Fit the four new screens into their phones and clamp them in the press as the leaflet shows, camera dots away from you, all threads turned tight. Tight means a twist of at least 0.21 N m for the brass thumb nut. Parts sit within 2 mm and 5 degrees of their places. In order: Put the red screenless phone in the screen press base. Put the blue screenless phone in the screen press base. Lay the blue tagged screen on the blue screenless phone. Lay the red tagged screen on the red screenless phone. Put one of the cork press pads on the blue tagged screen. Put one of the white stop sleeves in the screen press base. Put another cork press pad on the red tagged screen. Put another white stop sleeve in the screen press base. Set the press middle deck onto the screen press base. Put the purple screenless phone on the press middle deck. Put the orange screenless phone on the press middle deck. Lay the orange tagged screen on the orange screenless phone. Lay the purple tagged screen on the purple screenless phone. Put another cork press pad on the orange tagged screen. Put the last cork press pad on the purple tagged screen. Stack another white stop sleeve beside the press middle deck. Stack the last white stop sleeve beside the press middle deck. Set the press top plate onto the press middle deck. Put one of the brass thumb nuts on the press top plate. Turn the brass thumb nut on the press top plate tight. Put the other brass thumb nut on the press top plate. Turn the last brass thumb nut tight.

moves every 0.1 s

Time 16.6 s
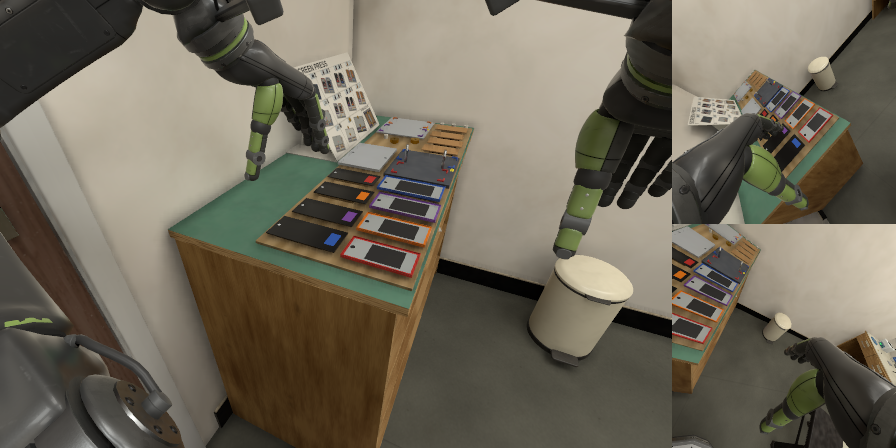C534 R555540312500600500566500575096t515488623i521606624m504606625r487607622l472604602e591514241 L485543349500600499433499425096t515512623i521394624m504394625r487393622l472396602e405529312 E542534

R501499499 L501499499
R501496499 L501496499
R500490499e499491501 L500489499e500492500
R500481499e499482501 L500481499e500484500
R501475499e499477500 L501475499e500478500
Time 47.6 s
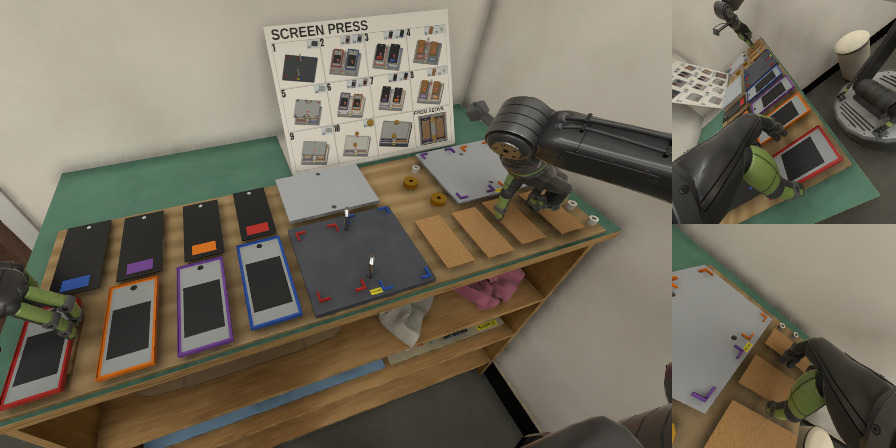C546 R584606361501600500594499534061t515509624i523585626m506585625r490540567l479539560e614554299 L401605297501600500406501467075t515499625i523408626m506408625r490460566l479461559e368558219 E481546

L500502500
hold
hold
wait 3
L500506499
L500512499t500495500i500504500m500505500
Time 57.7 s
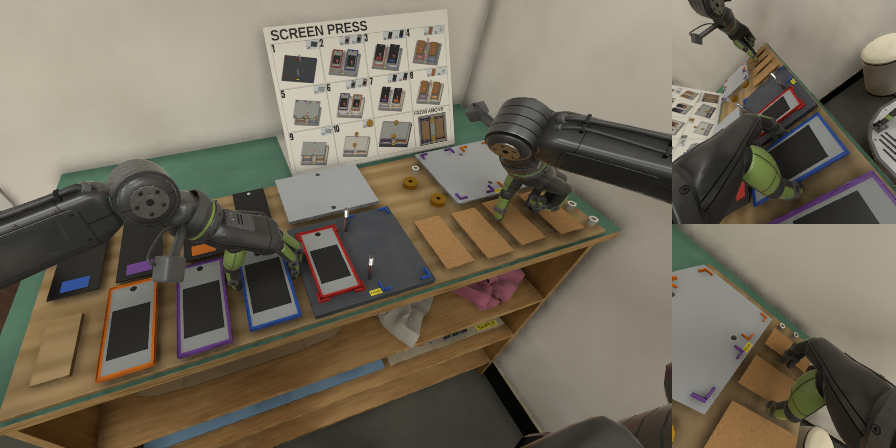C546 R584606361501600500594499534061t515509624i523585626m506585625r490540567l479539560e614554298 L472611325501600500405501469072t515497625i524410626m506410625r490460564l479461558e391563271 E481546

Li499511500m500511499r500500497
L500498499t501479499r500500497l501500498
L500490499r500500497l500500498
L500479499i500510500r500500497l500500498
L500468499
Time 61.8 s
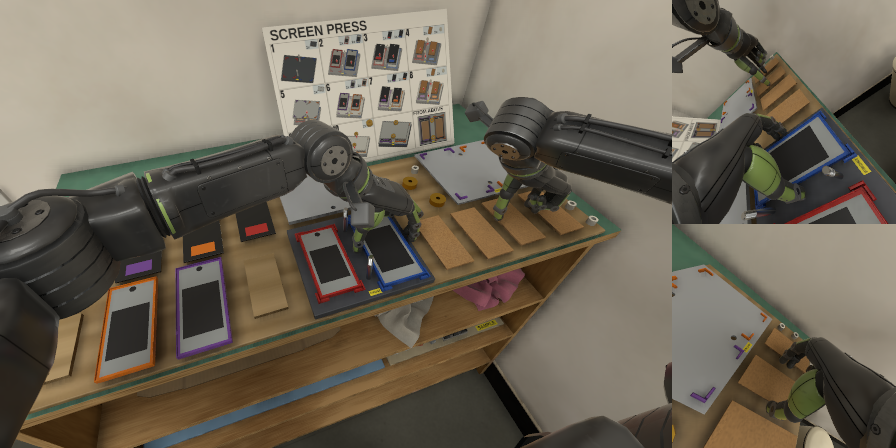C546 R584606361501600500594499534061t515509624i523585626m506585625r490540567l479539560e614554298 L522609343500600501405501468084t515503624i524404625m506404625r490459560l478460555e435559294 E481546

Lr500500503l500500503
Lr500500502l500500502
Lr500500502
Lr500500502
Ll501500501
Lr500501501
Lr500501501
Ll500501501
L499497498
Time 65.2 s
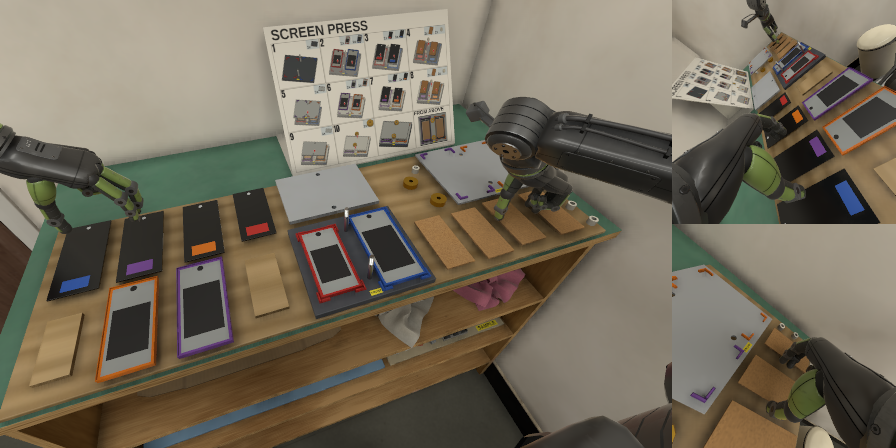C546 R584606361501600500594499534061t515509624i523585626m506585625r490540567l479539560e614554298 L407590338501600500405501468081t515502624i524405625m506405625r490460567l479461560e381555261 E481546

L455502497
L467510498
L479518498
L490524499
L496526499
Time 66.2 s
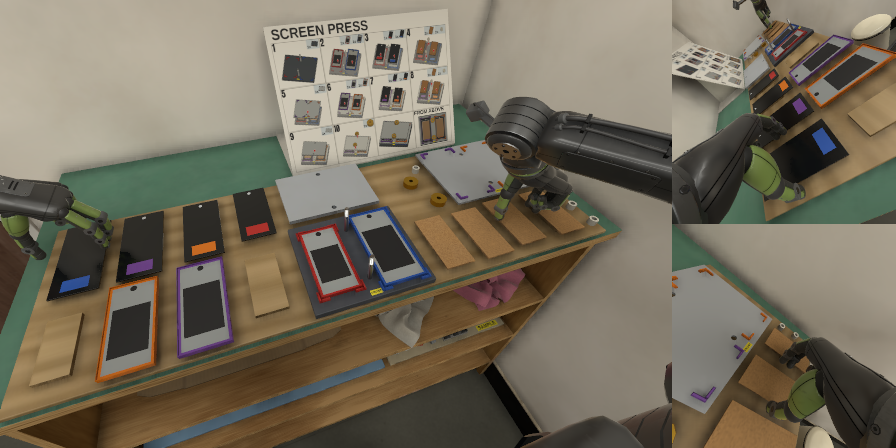C546 R584606361501600500594499534061t515509624i523585626m506585625r490540567l479539560e615554298 L391606338501600500405501468081t515502624i524405625m506405625r490460567l479461560e382561261 E481546

hold
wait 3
L501504499501501500500
L502509499
L501511498
L501509499t500494500i500505500m500506500
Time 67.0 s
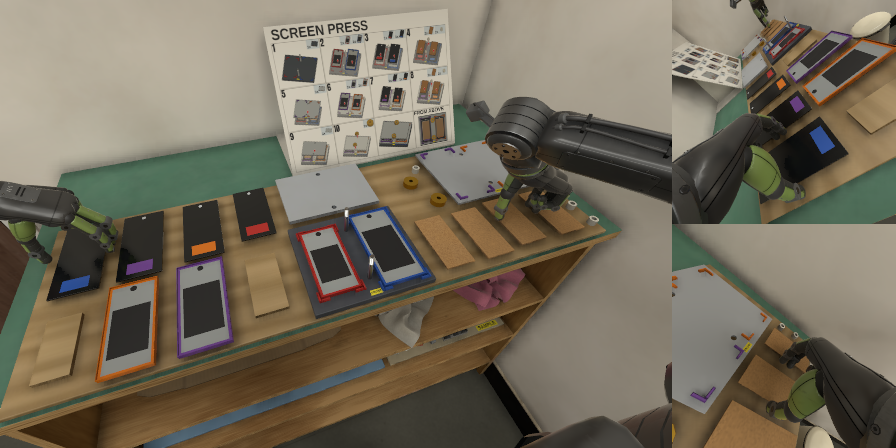C546 R584606361501600500594499534061t515509624i523585626m506585625r490540567l479539560e614554298 L392609338501600501405501469081t515502624i524405625m506405625r490460567l479461560e382563261 E481546

L500507499t500490500m500510500
L500505499t500495500i500505500m500505500e500498500
Lt500501500i500505500m501500500e500498500
Lt500498500i500501500m500501500
L500501499t500491500i500503500m500504500r500500498l500500499
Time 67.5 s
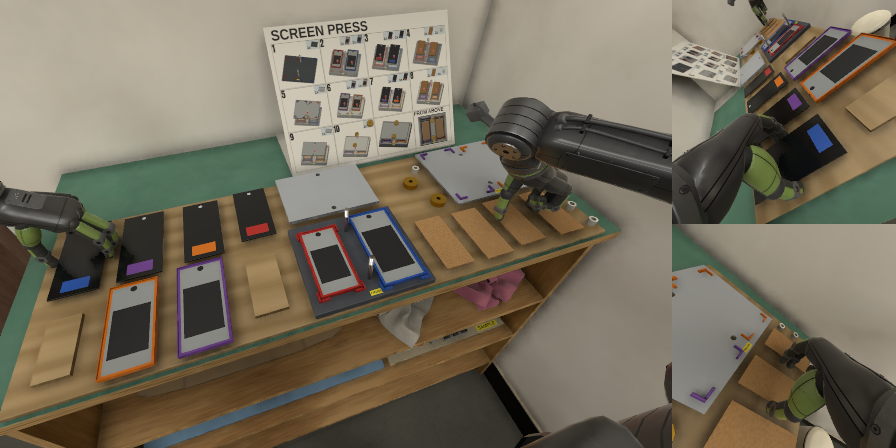C546 R584606361501600500594499534061t515509624i523585626m506585625r490540567l479539560e614554298 L392612338501600501405501469071t515497624i524411625m507411625r490460567l479461560e382564261 E481546

Lt501483500i499505501m500507500r500500497l500500497
Lt501480499i499508500m500509499r500500497
Lr500500497l501500497
L500499499t501481499i500509500m499510499r500500497
L500490499r500500497l501499498
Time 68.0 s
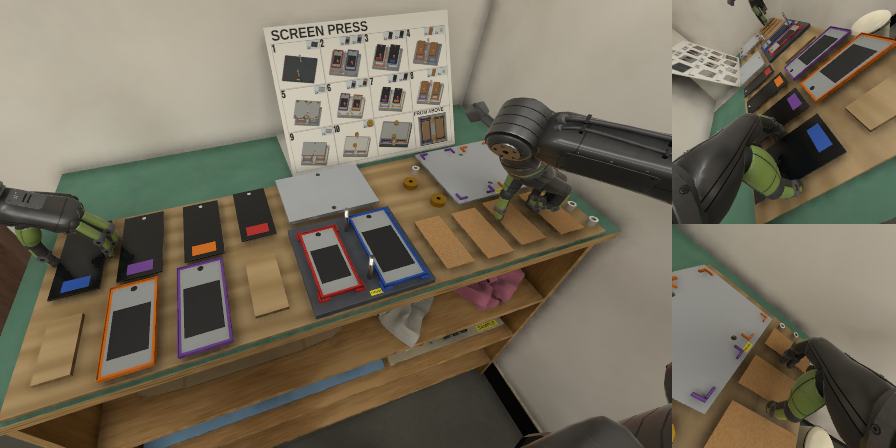C546 R584606361501600500594499534061t515509624i523585626m506585625r490540567l479539560e614554298 L392612338501600501405501469068t515495624i524412625m506411625r490460562l479461556e382564261 E481546

L500478499r500500497l500500498
L500466499
L501461498i499509500m500510499r500499497l500500498
L508462499
L518467500
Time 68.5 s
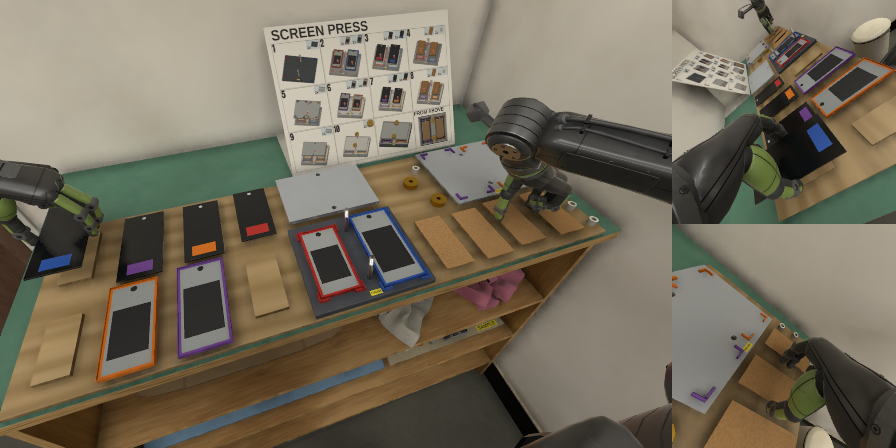C546 R584606361501600500594499534061t515509624i523585626m506585625r490540567l479539560e615554298 L393596338501600501405501469068t515495624i524411625m506412625r490460558l479461553e382557261 E481546

L534480501r500499499l500499499e499492499
L547492501e499497498
L554498501e501501500
L556499501r499499499l500499499e504501506
L556499501
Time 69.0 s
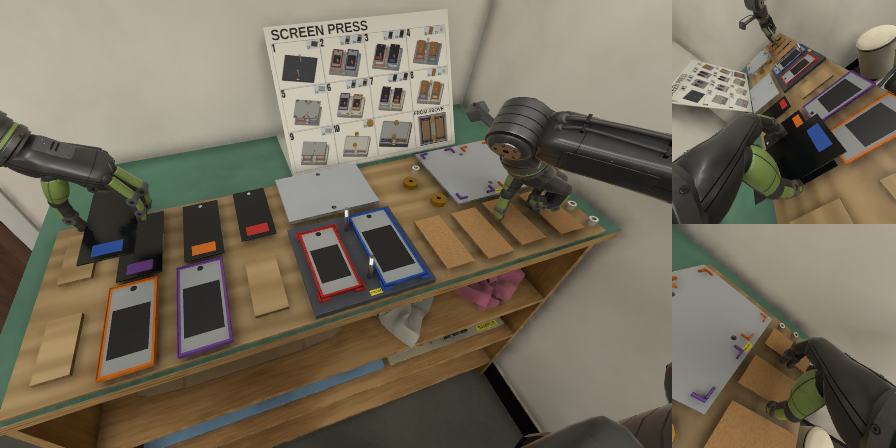C546 R584606361501600500594499534061t515509624i523585626m506585625r490540567l479539560e614554298 L418590339500600500405500469068t515495624i524412625m506412625r490459557l478459552e382555262 E481546

L556499501
L556499501
L555499501e513499515
L555499501e515495517
L555499501
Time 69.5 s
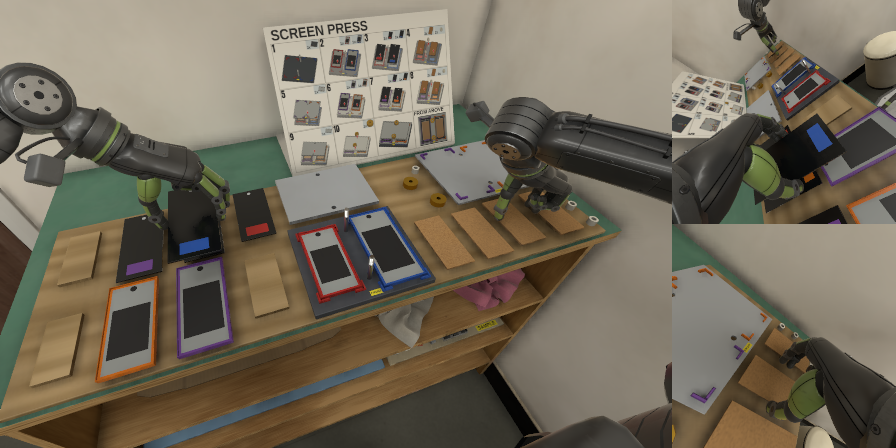C546 R584606361501600500594499534061t515509624i523585626m506585625r490540567l479539560e614554298 L445591340500600500405500469068t515495624i524412625m506412625r490458556l478459551e389554270 E481546

L555499501
L555498501
L555498501e526495520
L556498501e530492521
L555499501
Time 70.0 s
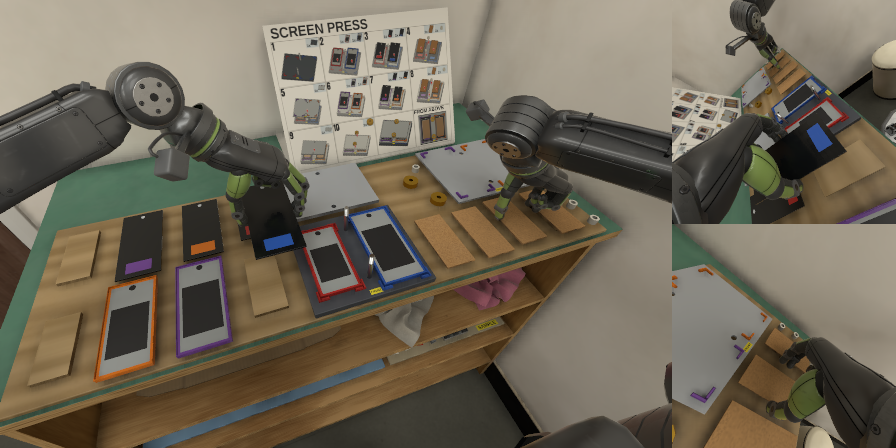C546 R584606361501600500594499534061t515509624i523585626m506585625r490540567l479539560e614554298 L475590341500600500405500469068t515495624i524412625m506412625r490458556l478459551e403551282 E481546

L555498501
L555499501
L555499501e541496517
L553499501e543495515
L550499501e543495512
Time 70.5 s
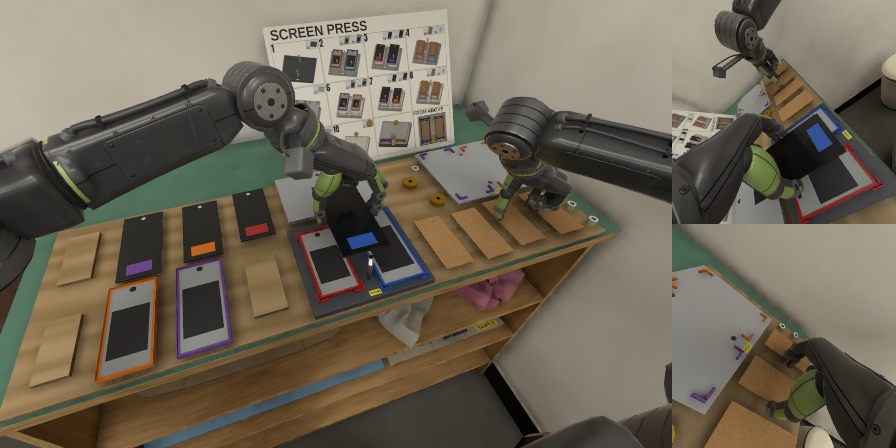C546 R584606361501600500594499534061t515509624i523585626m506585625r490540567l479539560e614554298 L508591342500600500405500469068t515495624i524412625m506412625r490458556l478459551e424550291 E481546

L541505500e536501508
L529510500e525504504
L515519500
L505524499
L501522498
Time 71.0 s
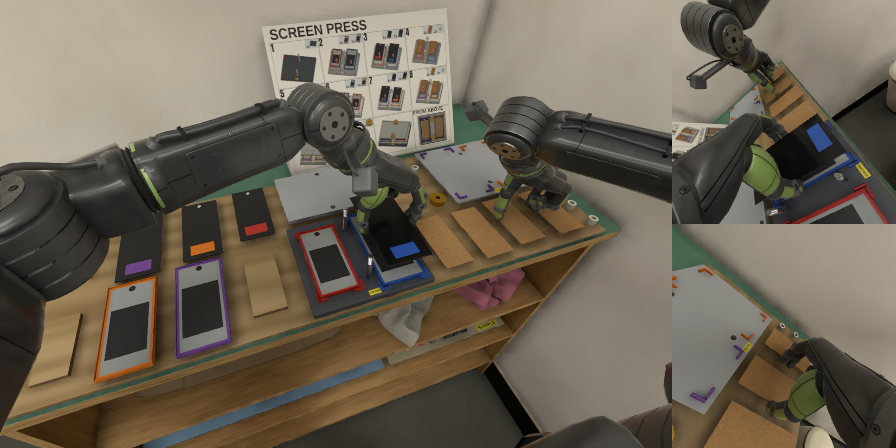C546 R584606361501600500594499534061t515509624i523585626m506585625r490540567l479539560e614554298 L522599342500600500405500469068t515495624i524412625m506412625r490458556l478459551e436553294 E481546

L499516499
L499510499
L499504499
hold
Lt500481499i500509500r500499499l500499500
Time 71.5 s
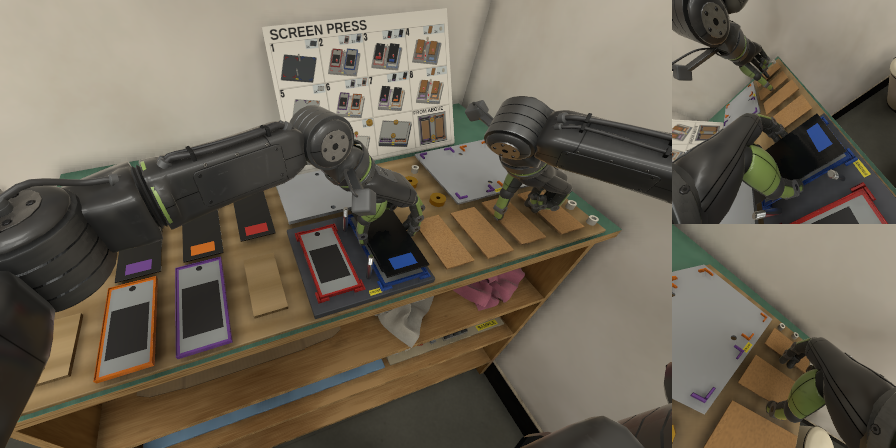C546 R584606361501600500594499534061t515509624i523585626m506585625r490540567l479539560e614554298 L522604342500600500405500469068t515495624i524412625m506412625r490458556l478459551e436556294 E481546

hold
hold
hold
L499503500
L498506500501500499500
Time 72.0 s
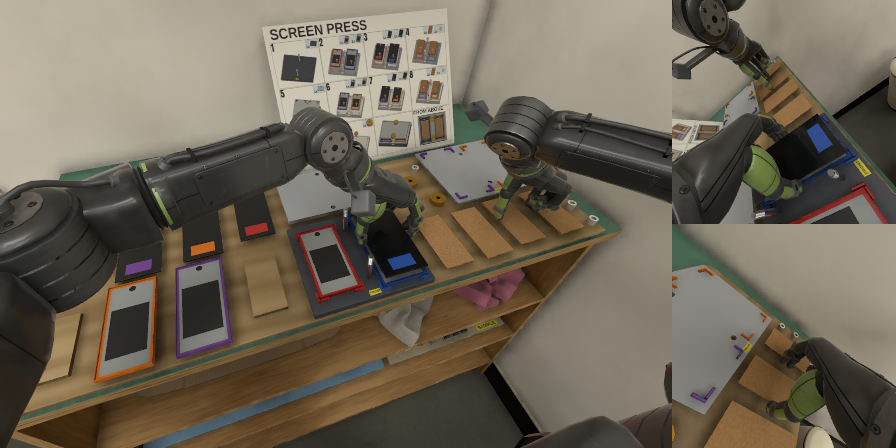C546 R584606361501600500594499534061t515509624i523585626m506585625r490540567l479539560e614554298 L522605343501600500405501469068t515495624i524412625m506412625r490457556l478458551e436556294 E481546

L499507500
L499505500t500486499i500506500m500507499
L500503499500501500500t500495500i500502500m500502500
Lt500501500i500499500m500499500
Lt500503500i500497500m500497500
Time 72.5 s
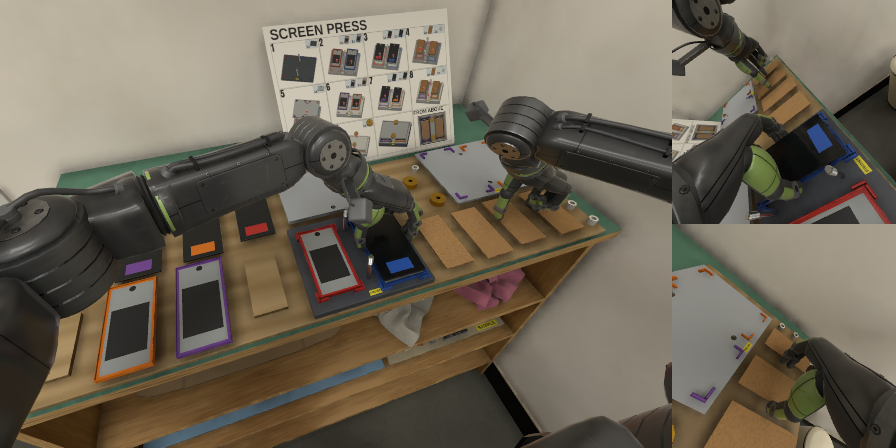C546 R584606361501600500594499534061t515509624i523585626m506585625r490540567l479539560e614554298 L522607343501600501405501470071t515497624i524410625m506410625r490457556l478458551e436559294 E481546

Lt500504500i500495500m500495500
hold
Lm500498500
Lt500501500r500502504l501502503
Lr500501504l501503504
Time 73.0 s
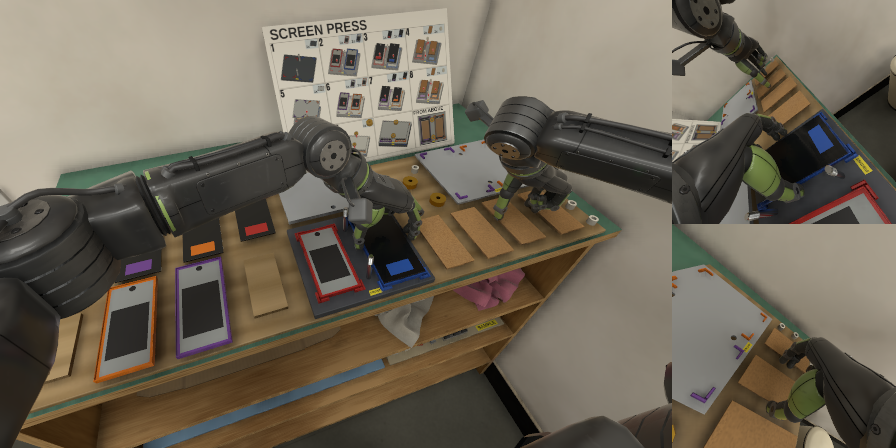C546 R584606361501600500594499534061t515509624i523585626m506585625r490540567l479539560e614554298 L522607343501600501405501470079t515500624i524406625m506406625r490459558l478459553e436559294 E481546

Lr500502507l500501503
L499498499r500501505l500500502
L499496500498499504500r500501504l500500502
L498495500497498508500r500500502
L498496498498499506500r500500502l500500502
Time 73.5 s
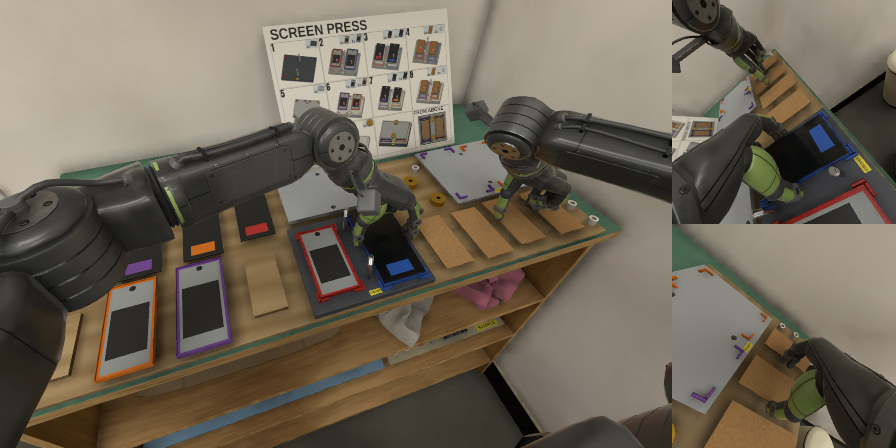C546 R584606361501600500594499534061t515509624i523585626m506585625r490540567l479539560e614554298 L521606343494600498405494468079t515500624i524406625m506406625r490460565l478460556e438556294 E481546

L498497496
L497498495l501500502
L497499495
L498499495
L500498495l500501501
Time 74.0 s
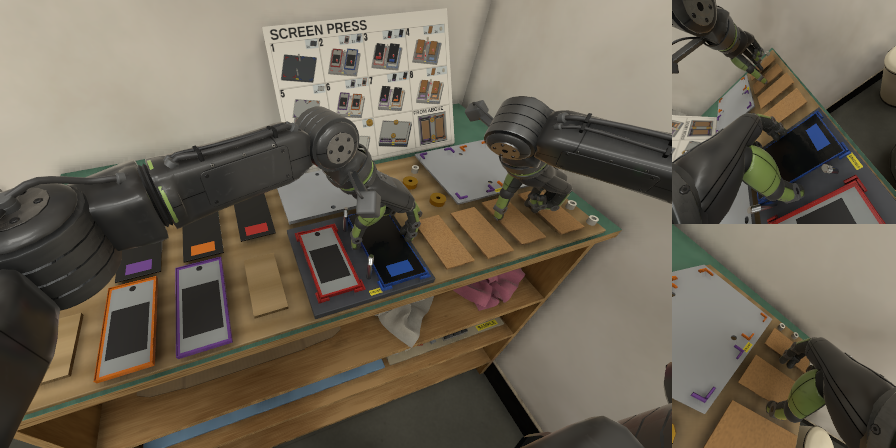C546 R584606361501600500594499534061t515509624i523585626m506585625r490540567l479539560e614554298 L520606341494600498405493468079t515500624i524406625m506406625r490460566l479460559e437555294 E481546

L501496497
L501493499
L501493499
hold
L500498499
hold
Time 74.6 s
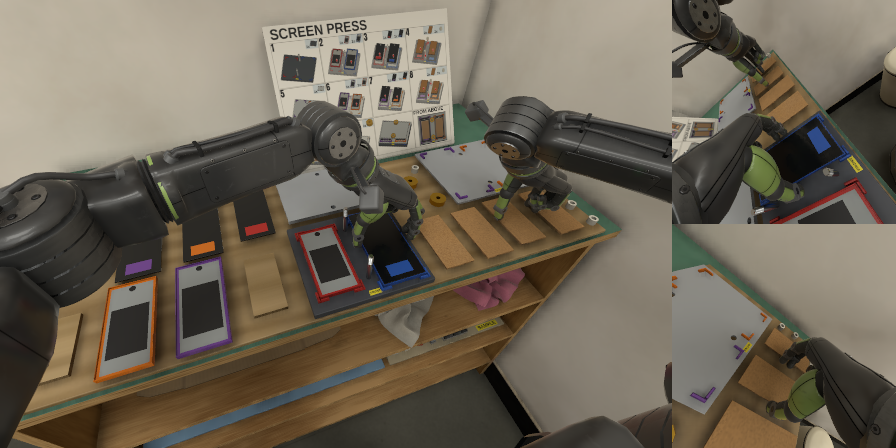C546 R584606361501600500594499534061t515509624i523585626m506585625r490540567l479539560e614554298 L521604341494600498405493468079t515500624i524406625m506406625r490460566l478461559e438554294 E481546

hold
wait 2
L499488499e502491500
L498477499t500498500i500501500e502483500
L494469501t501493501i499503500m500503500e499484499
L486469503t500497500i500504500e494487498
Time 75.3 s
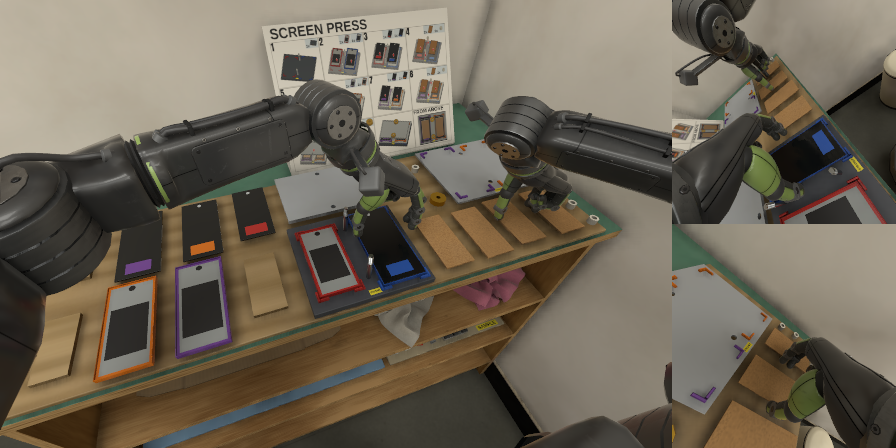C546 R584606361501600500594499534061t515509624i523585626m506585625r490540567l479539560e614554298 L520596342494600498405493468076t515498624i524407625m506407625r490460566l478461559e437549294 E481546

L471476510t500493500i500504500m500504500
L457490515501500499500t500501500i500501500m500501500
L449497518501500498500
L447499518500500498500
L447499518500500498500
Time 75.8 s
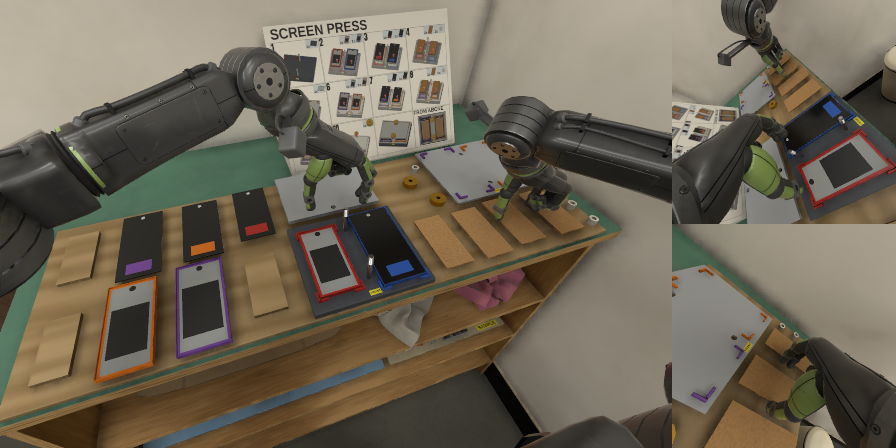C546 R584606361501600500594499534061t515509624i523585626m506585625r490540567l479539560e614554298 L498590350496600499405496468071t515496625i524410625m506410625r490460566l478461559e424550291 E481546

L447498519e481505493
L447499519501500499500e484503494
L447499518501500498500e488502497
L450499517
L455502516501500499500
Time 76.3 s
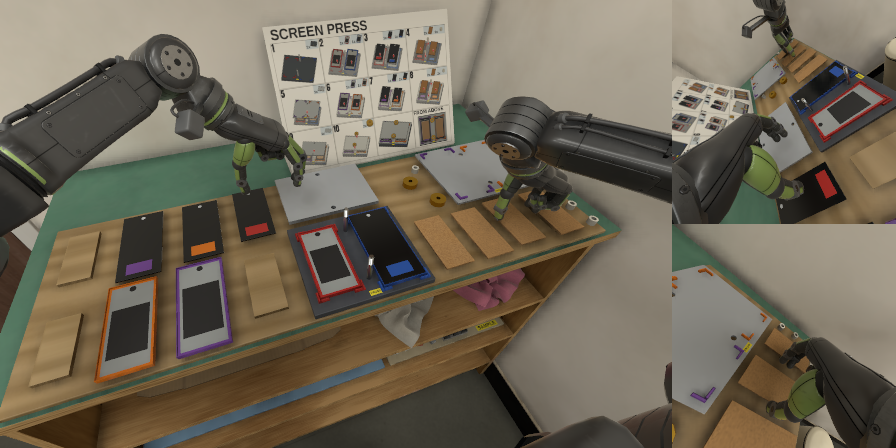C546 R584606361501600500594499534061t515509624i523585626m506585625r490540567l479539560e614554298 L470590361500600500405500468072t515497625i524410625m506410625r490460566l478461559e416552289 E481546

L468508511
L479517506
L490524503500500500500
L496527500
L500523499
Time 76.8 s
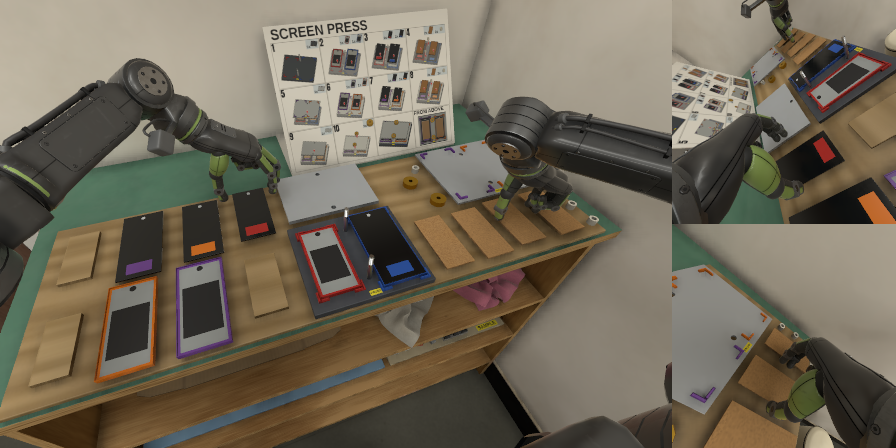C546 R584606361501600500594499534061t515509624i523585626m506585625r490540567l479539560e614554298 L460600365501600500405501469072t515497625i524410625m506410625r490460566l478461559e416558288 E481546

L500516499
L500509499
L500504498
hold
L499499499
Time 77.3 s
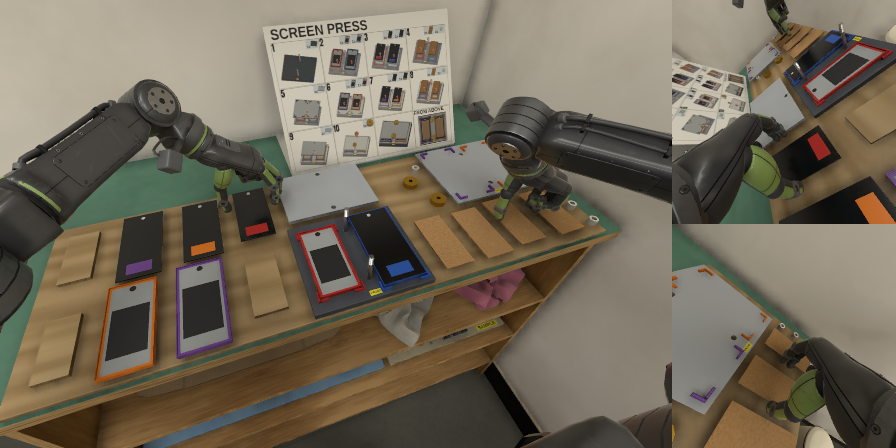C546 R584606361501600500594499534061t515509624i523585626m506585625r490540567l479539560e614554298 L461606365501600501405501468072t515497625i524410625m506410625r490460566l478461559e416561288 E481546

hold
hold
hold
L499504498
L499509498500501499500
L499511498
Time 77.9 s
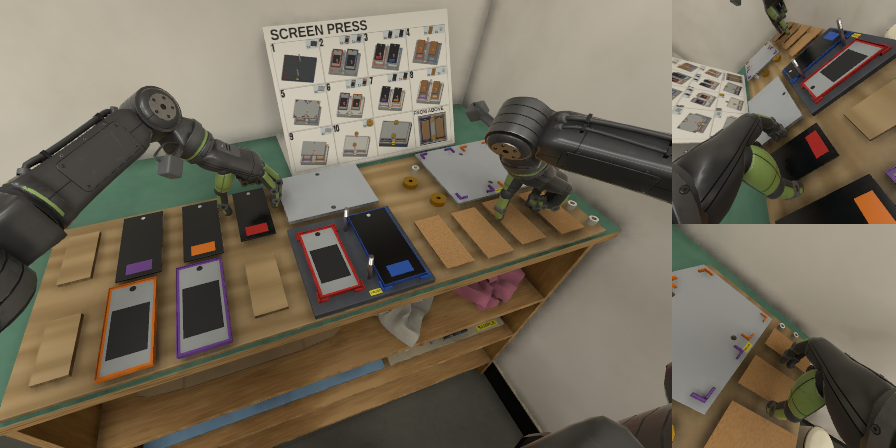C546 R584606361501600500594499534061t515509624i523585626m506585625r490540567l479539560e614554298 L460608365501600500405501469072t515497625i524410625m506410625r490460566l478461559e416562288 E481546

L500509498t500495500i500506500m500505500e501501500
L500508498t500490500e501501500
L499505499i500505500m500505500
Lt500502500i500501500m500505500
Lm500501500
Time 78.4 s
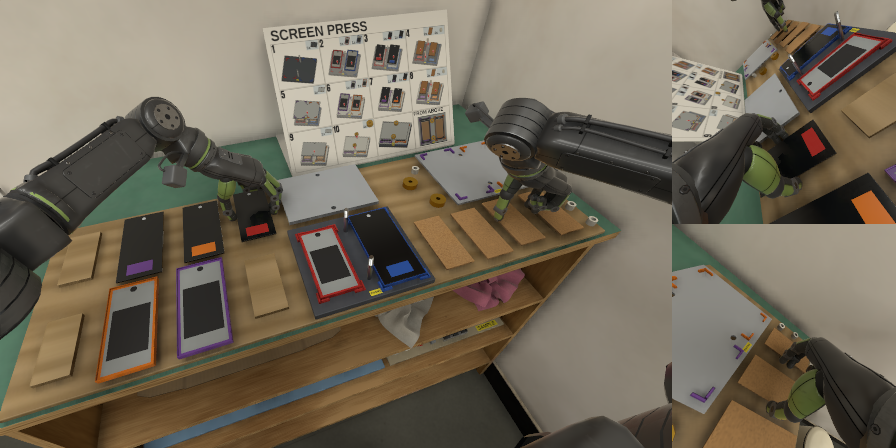C546 R584606361501600500594499534061t515509624i523585626m506585625r490540567l479539560e614554298 L461612365501600501405501469062t515492625i524415625m506415625r490460566l478461559e416564288 E481546

Lt500494500i500504500m500502500
Lt501486499i499507500m500504499r500500497l501499498
Lt501481498i499509500m500507499
Lr500500497l501499497
L500500499t501481498i500510499m500508499r500500497
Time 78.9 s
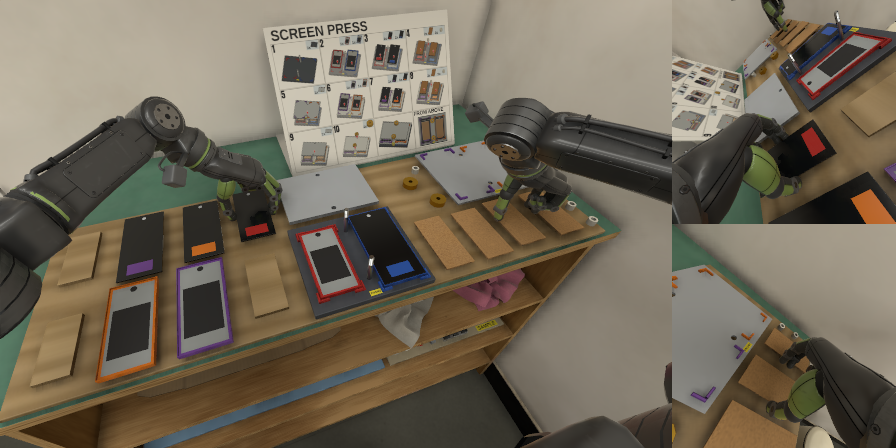C546 R584606361501600500594499534061t515509624i523585626m506585625r490540567l479539560e614554298 L460612365501600500405501469059t515490624i523416625m506416625r490460563l479460556e416564288 E481546

L500492499m500509499l500500498
L501483498r500500497l500500498
L506475493l500500498
L514474486r500499497l500499498
L524482478
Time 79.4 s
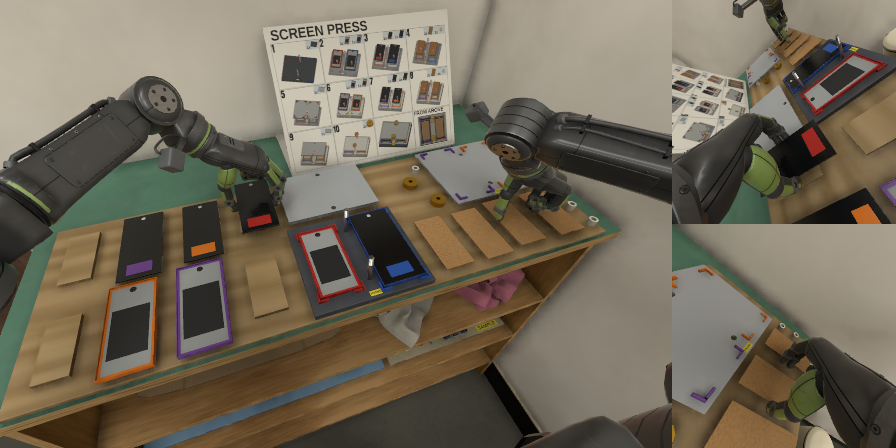C546 R584606361501600500594499534061t515509624i523585626m506585625r490540567l479539560e614554298 L465602361501600501405501469059t515490624i524417625m507416625r490460558l478459553e413560287 E481546

L533493471r500499498l500499498e487497494
L538499468e491498496
L539499467e495496498
L539498467r500499499l500499499
L538498467
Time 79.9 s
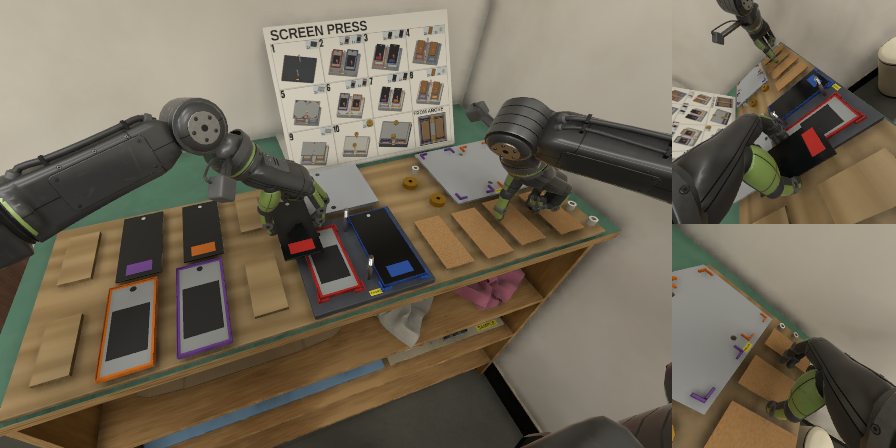C546 R584606361501600500594499534061t515509624i523585626m506585625r490540567l479539560e614554298 L485602344501600501405501469059t515490624i524417625m507416625r490458557l478458551e408558285 E481546

L536499469
L531500473r499498499
L521503482
L510505491
L503505496
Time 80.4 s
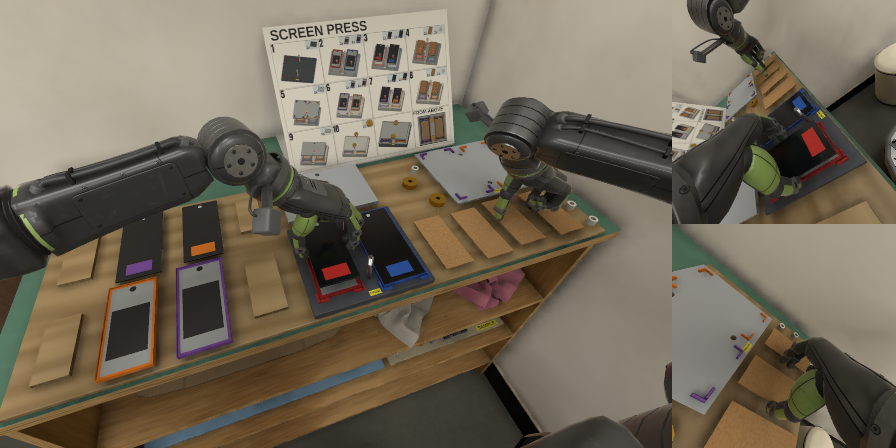C546 R584606361501600500594499534061t515509624i523585626m506585625r490540567l479539560e614554298 L497604335501600500405501469059t515490624i524417625m507416625r490457556l478458551e410558286 E481546

hold
L500500499
hold
hold
L499499499500499500500
hold
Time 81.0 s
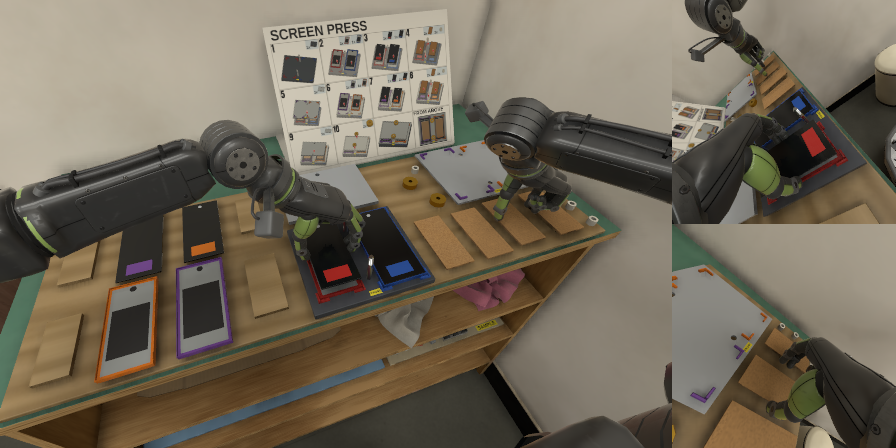C546 R584606361501600500594499534061t515509624i523585626m506585625r490540567l479539560e614554298 L497604334501600500405501468059t515490624i524417625m507416625r490457556l478458551e411558286 E481546

hold
hold
L499503499
L499506500
L499507500
L500505500t501486499i499507500m500506499
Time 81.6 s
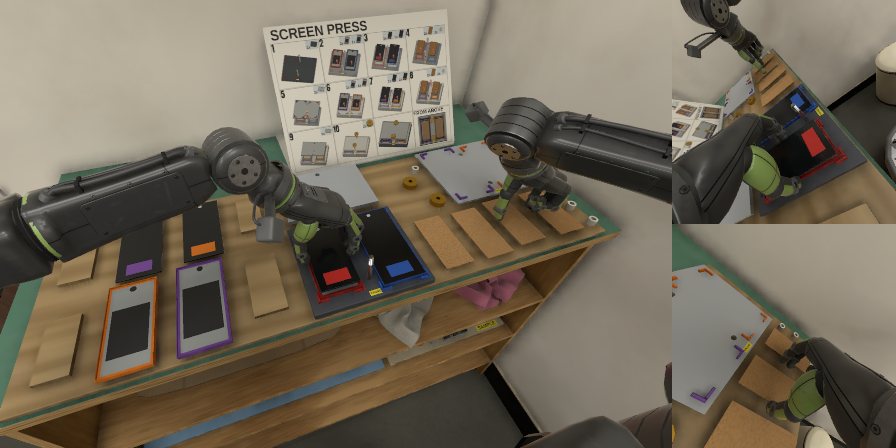C546 R584606361501600500594499534061t515509624i523585626m506585625r490540567l479539560e614554298 L497607335501600500405501468059t515490624i524417625m507416625r490457556l478458551e411560286 E481546

L500503499t500495500i500502500m500502500
Lt500501500i500499500m500499500
Lt500503500i500497500m500497500
L499499499t500505500i500495500m500495500
Li500495500m500495500r500502504l501502503
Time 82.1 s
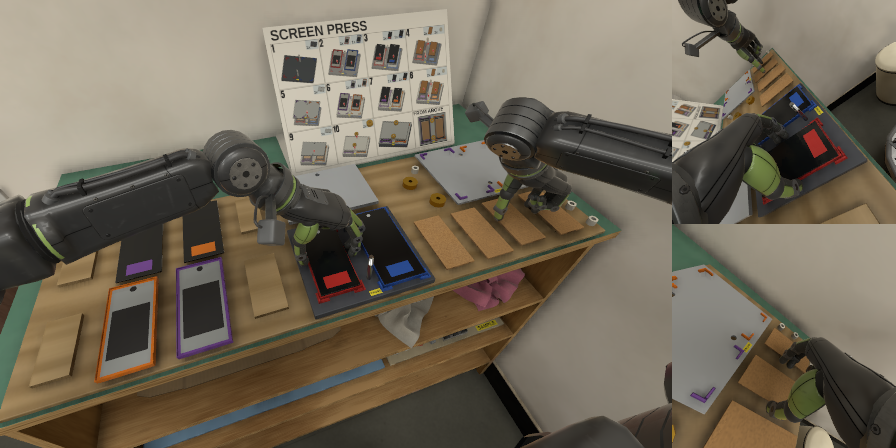C546 R584606361501600500594499534061t515509624i523585626m506585625r490540567l479539560e614554298 L497608335501600500405501468068t515495624i524412625m507412625r490457556l478458551e411560286 E481546

Li500497500m500498500l501503504
Lt500501500r500502506l500501503
Lt500499500l501502503
Lt500499500i500501500r500500504l501502503
Lr500500502l501501503
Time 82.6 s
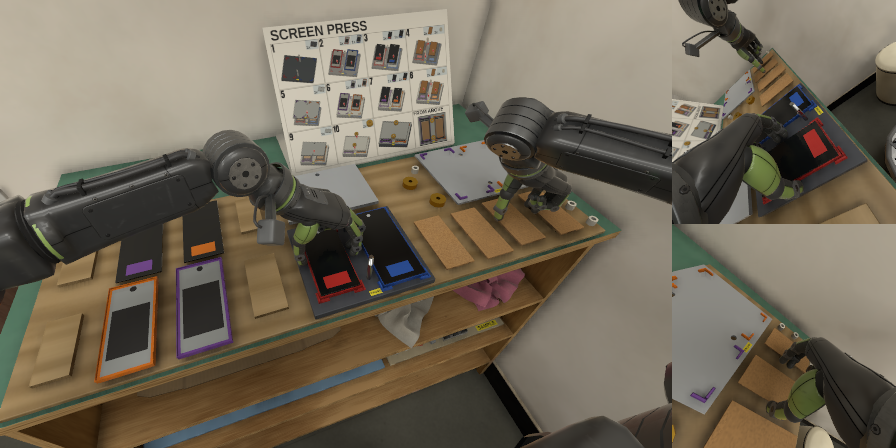C546 R584606361501600500594499534061t515509624i523585626m506585625r490540567l479539560e614554298 L497608335501600500405501468070t515496624i524410625m507411625r490459563l479461557e411560286 E481546

L499497500498499504500r500500502
L499495500497499507500r500500502l500500501e511486506
L499495498498500506500l500500501e509487505
L497498496
L497499495l500499501
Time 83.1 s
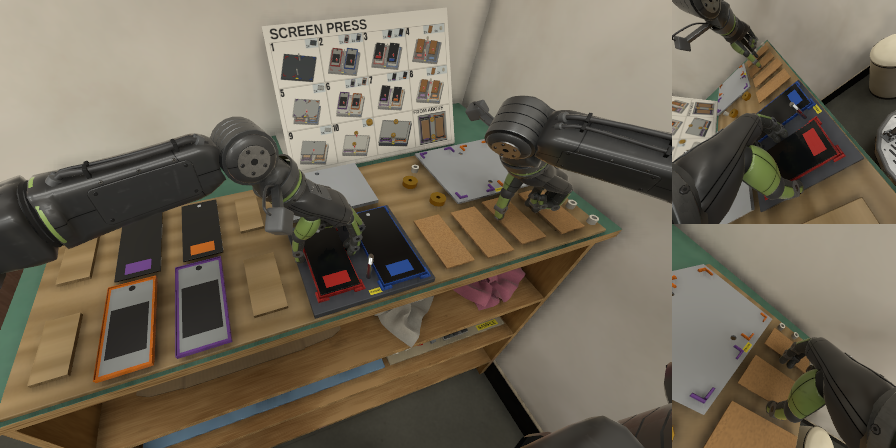C546 R584606361501600500594499534061t515509624i523585626m506585625r490540567l479539560e614554298 L496606334493600497406493468070t515496624i524411625m507411625r490459565l478461559e413556288 E481546

L497499495
L499499495
L500499495
L500496497
L501493499
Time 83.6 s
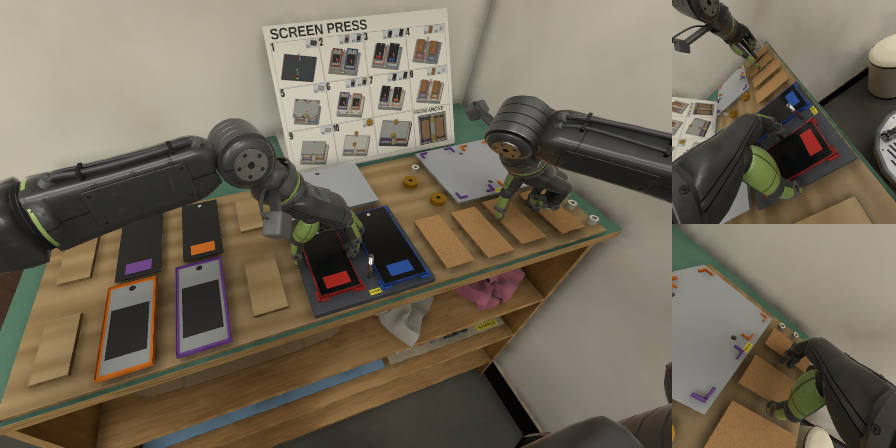C546 R584606361501600500594499534061t515509624i523585626m506585625r490540567l479539560e614554298 L496605333493600497406493468070t515496624i524411625m507411625r490459566l478461560e412555287 E481546

L501493500
hold
hold
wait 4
R499505498500501500500 L500489498
R499510497t500505500i500496500m500495500 L499478498
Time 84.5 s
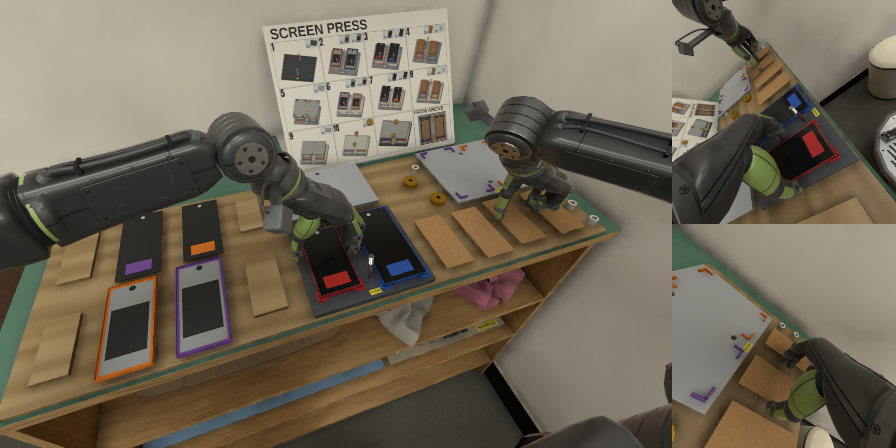C546 R584607361501600500594499534061t515509624i523585626m506585625r490540567l479539560e614554298 L496603333493600497406493468070t515496624i524411625m507411625r490459566l478461560e413554287 E481546

R500510497500501500500 L498469499
R500507498t500505500i500496500m500495500 L496466498500499500500
R499504499t500504500i500495500m500495500 L487471494501493500500e487480492
Rt500499500i500495500m500499500 L476481490501486500500e475482485
Rt501505499i500498499m500498499r500500499l500500499 L463490486501479499500e464487477
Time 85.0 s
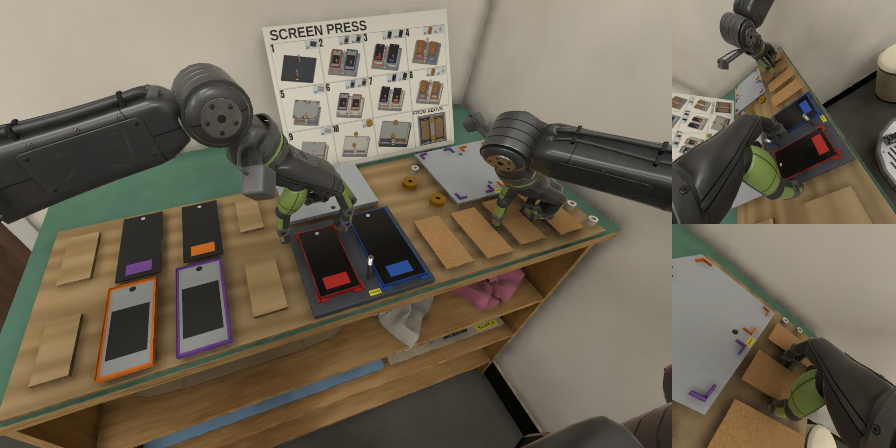C546 R584611360501600500594499533052t515513625i524579626m506579626r490540567l479539560e613555299 L491589331493600498409493458070t515496624i524411625m507411625r490459566l478461560e407545284 E481546

Rt501512499i500497500m500496499r500500497l500500497 L455497483501475499500e459488470
Rt501517498i499495499m500493498l501500497 L451499481501473499500
Ri499494499r500500497 L450499480500473500500
Rt501517498i499491499m500491499r500500497l501501498 L450499481500473500500
Rr500500497l501500498 L451499481501473500500
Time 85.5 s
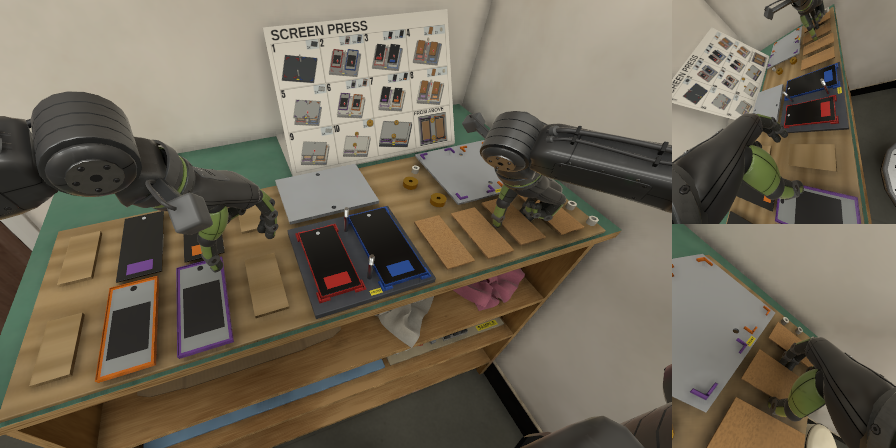C546 R584611360500600500594500533050t515514624i523579625m506579625r490540563l479539557e614555299 L468588323496600497436495423070t515496624i524411625m507411625r490459566l478461560e386541265 E481546

Ri500492499r500500497l500500498 L451500481501472500500
Rm500492498r500500497l500500498 L450499481501472499500e476499460
L450499481501473499500e479498459
Rr500501497l500501498 L450499481501473500500
L450499481501472500500
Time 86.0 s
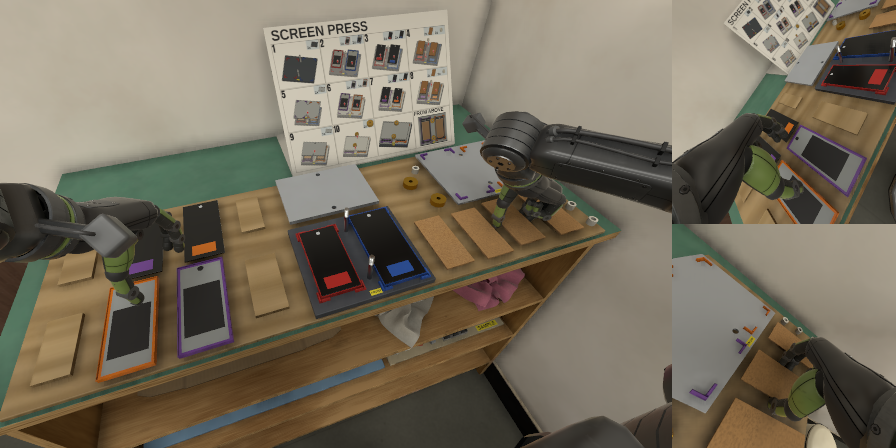C546 R584611361500600500594500533049t515514624i524578625m506578625r490540558l479540553e614555299 L439588312499600499488498401070t515496624i524411625m507411625r490459566l478461560e373541243 E481546

L451500482500472500500
Rt502517497r499501499l500501499 L454500483500474500500
L460500485500478500500
L474504490500486500500
Rr500502499l500500499 L487508495500493501500
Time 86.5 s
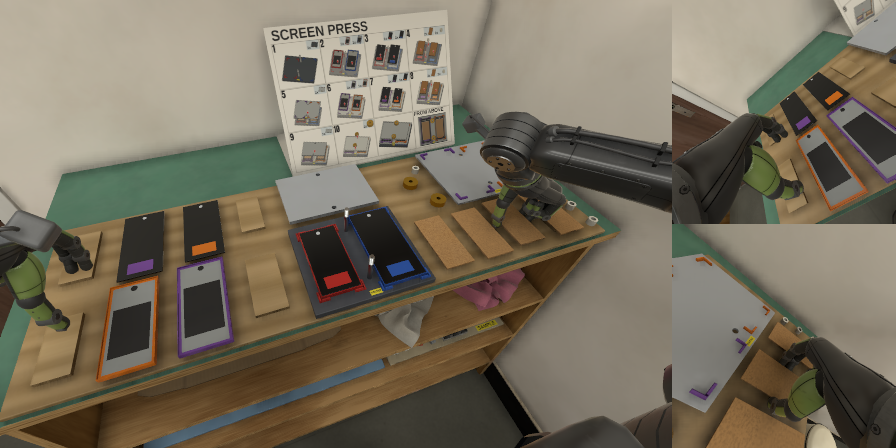C546 R584611361501600500594499533049t515514624i524578625m506578625r490541557l478542552e614555299 L418589305501600500529500404070t515496624i524411625m507411625r490459566l478461560e369545227 E481546

L495506498
hold
L500499499
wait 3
L500500500
hold
L500500500
L500499500
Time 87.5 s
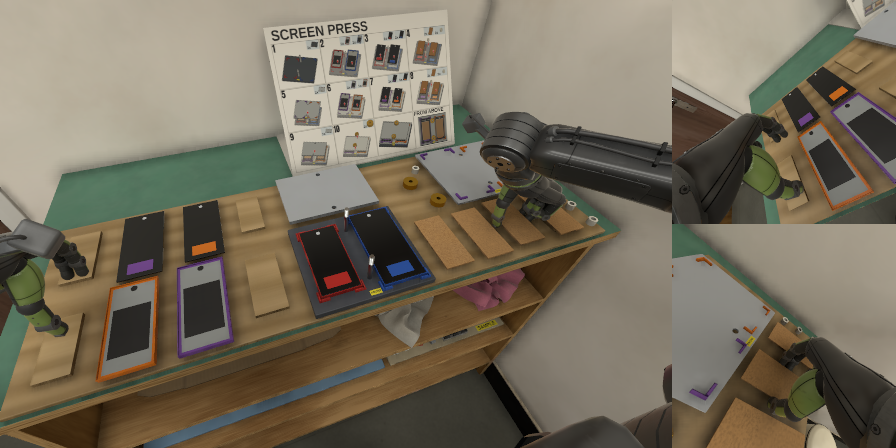C546 R584611361501600500594499533049t516514624i524578625m506578625r490543556l478542551e614555299 L416591304500600499532500405070t515496624i524411625m507411625r490459566l478461560e369546227 E481546

hold
hold
R500489499
R499479499
R494474498500496500500
R488475496500490500500
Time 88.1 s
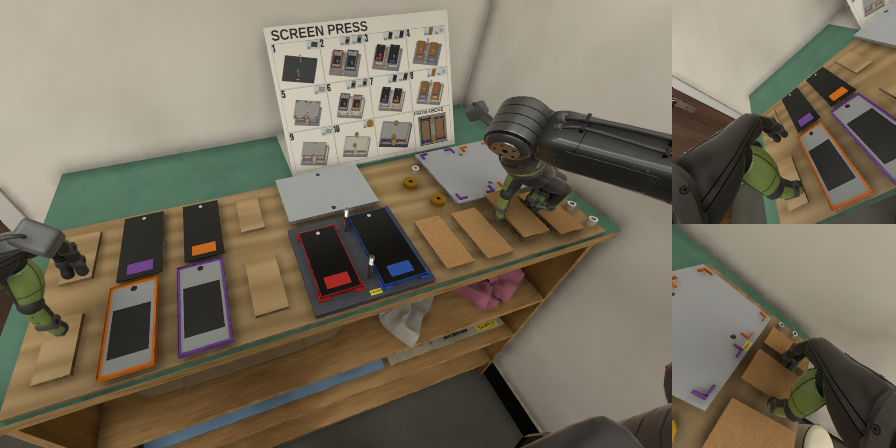C546 R583604360501600500594499535049t516514624i524578625m506578625r490543556l478542551e614554299 L416591304499600499532500405070t515496624i524411625m507411625r490459566l478461560e369546227 E481546

R486484495500481500500t500517498
R485492495500473500500
R482497495500470500500
R480499494500469500500
R478500494500469500500
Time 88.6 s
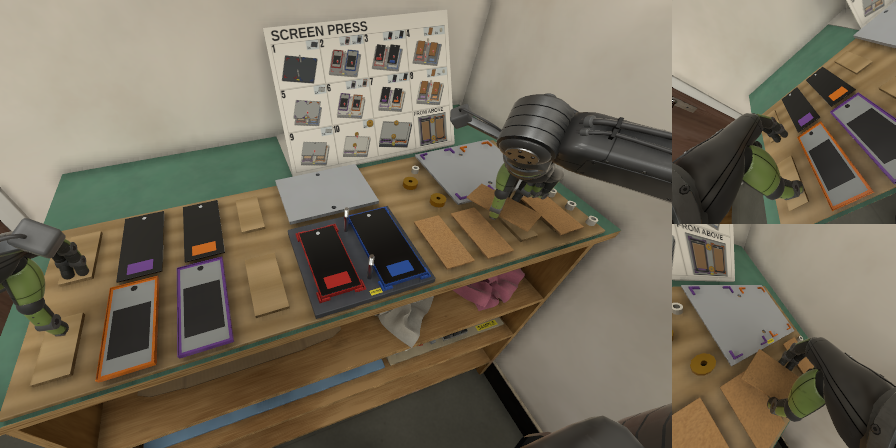C546 R574600358501600500567499574049t515514624i524578625m506578625r490543556l478542551e618553293 L416591304500600499532500405070t515496624i524411625m507411625r490459566l478461560e369546227 E481546

R478499493500469500500
R478499493500469500500
R478499493500469501500
R478499494500469501500
R479499494500470501500
